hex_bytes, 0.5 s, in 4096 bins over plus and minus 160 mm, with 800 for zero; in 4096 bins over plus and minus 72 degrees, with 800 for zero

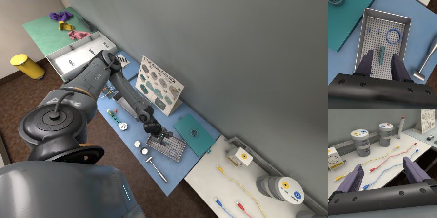R 275 647 -270, 94 35 4, 12 -21 -97, 94. L 11 824 174, 38 91 -19, -46 0 -89, 44. Base. Head 57 64. Camera 927, 0 90 45, 100 0 0

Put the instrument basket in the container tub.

8008008008008008000007D48058B07FB80180677E800800800800800
